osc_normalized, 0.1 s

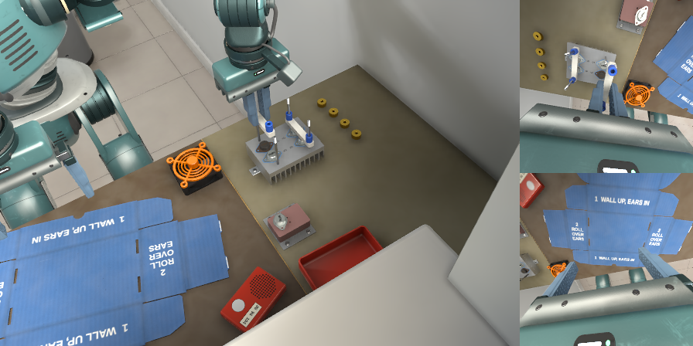R 417 13 988, 0 0 -100, 0 -100 0, 110. L 373 364 923, 1 -1 -100, 1 -100 1, 12. Base. Camera 872 148 1459, -57 23 -79, 49 86 -10

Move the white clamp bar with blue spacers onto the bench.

[0.000, 0.000, 0.000, 0.000, 0.000, 0.000, -1.00, 0.021, -0.077, 0.004, 0.000, 0.000, 0.000, 0.84, 0.000, 0.000, 0.000]
